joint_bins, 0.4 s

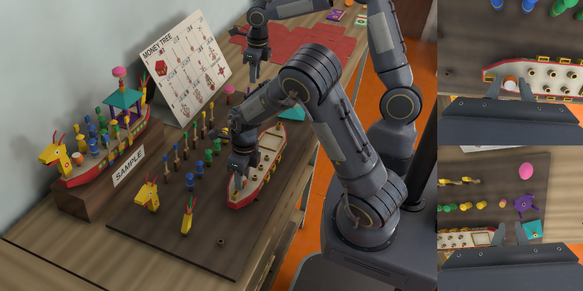R joints 1 32 5 82 -24 70 12, 525 -240 976, 0 0 -100, 0 -100 0, 22. L joints -18 33 -5 114 -26 41 35, 406 126 869, 0 0 -100, 0 -100 0, 38. Torso joints 488. Base. Camera 81 943 1746, 33 -68 -65, -90 -44 0

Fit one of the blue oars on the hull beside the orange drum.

128 128 128 128 128 128 128 51 132 119 134 97 139 167 110 79 128 128 128 128
